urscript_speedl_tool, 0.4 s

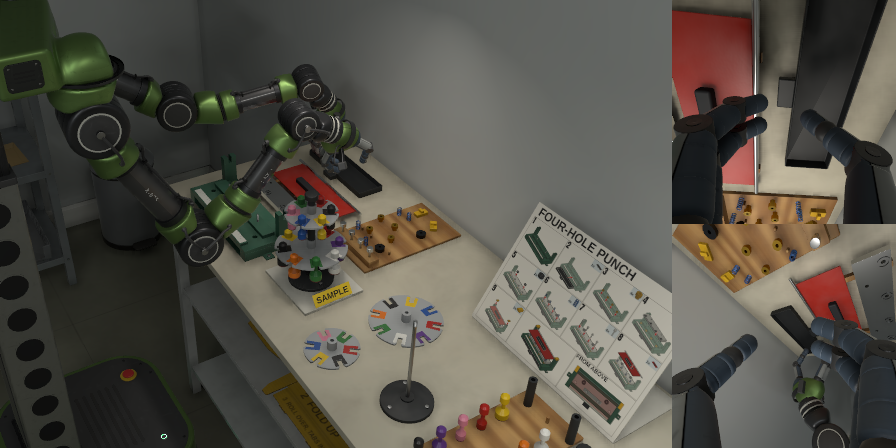R 55 1005 1650, 21 85 49, -96 26 -4, 48, tips 0 -33 146, 12 32 147, -12 32 147. L 8 1151 1947, 0 100 0, 85 0 53, 29, tips 0 24 146, 12 -23 147, -12 -23 147. Base. Camera 2038, 1 58 81, 100 -2 0

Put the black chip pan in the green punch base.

speedl(in_tool([0.000, 0.000, 0.000, 0.00, 0.00, 0.00]), a=5) # right
rq_move(157) # right
set_thumb([0.000, 0.000, 0.000]) # right
set_index([0.000, 0.000, 0.000]) # right
set_middle([0.000, 0.000, 0.000]) # right
speedl(in_tool([-0.007, 0.008, 0.098, 0.00, 0.00, 0.00]), a=5) # left
rq_move(196) # left
set_thumb([0.000, 0.000, 0.000]) # left
set_index([0.000, 0.000, 0.000]) # left
set_middle([0.000, 0.000, 0.000]) # left
set_base([0.000, 0.000, 0.000])
